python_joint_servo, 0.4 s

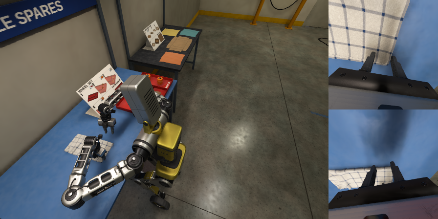R joints 108 17 -100 98 -69 71 153, 391 35 68, -4 22 -98, -97 -26 -2, 40. L joints 95 59 -93 127 -89 89 -21, 355 207 18, 4 0 -100, -100 -2 -4, 45. Torso joints 312. Base. Camera -219 475 1005, 25 -63 -74, -93 -37 0
right.servo_j([1.882, 0.289, -1.748, 1.718, -1.200, 1.240, 2.671])
right.gripper.move(0.040)
left.servo_j([1.651, 1.024, -1.622, 2.211, -1.560, 1.548, -0.366])
left.gripper.move(0.045)
torso.move(0.312)
base.move(0.000, 0.000, 0.000)

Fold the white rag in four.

left.servo_j([1.643, 1.023, -1.627, 2.209, -1.570, 1.541, -0.367])
